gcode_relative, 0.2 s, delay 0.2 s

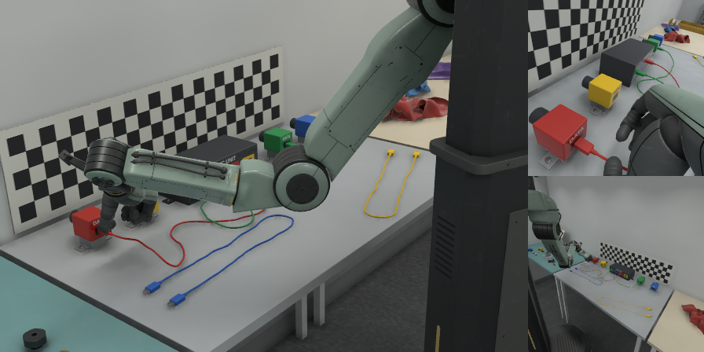R 455 503 75, 33 23 -91, 56 -83 0, 12, tips 22 34 129, 23 79 130, 8 52 89, -14 49 79. Base. Camera -908 787 744, 84 -38 -39, -43 -90 -3

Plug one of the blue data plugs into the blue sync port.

G91 G1 X-21.6 Y-7.8 Z-4.3 A0.3 B-0.3 C14.2 S12.3
